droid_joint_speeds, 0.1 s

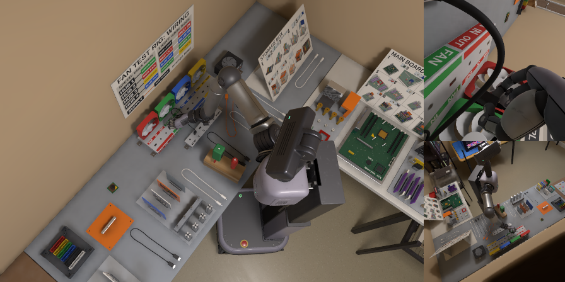R joints 126 53 -16 110 -51 54 -75, 464 -395 884, 64 -54 -55, 67 74 5, 3, tips 16 31 90, 15 55 92, 6 38 53, -8 36 47. Torso joints 826. Base. Camera 375 323 2443, -6 -36 -93, -100 5 5

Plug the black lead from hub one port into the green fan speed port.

[0.00, 0.00, 0.00, -0.01, -0.01, 0.00, 0.01, 1.00, 0.000, 0.000, 0.000, 0.000, 0.000, 0.000, 0.000, 0.000, 0.000, 0.000, 0.000, 0.000, 0.000, 0.000, 0.000, 0.00]
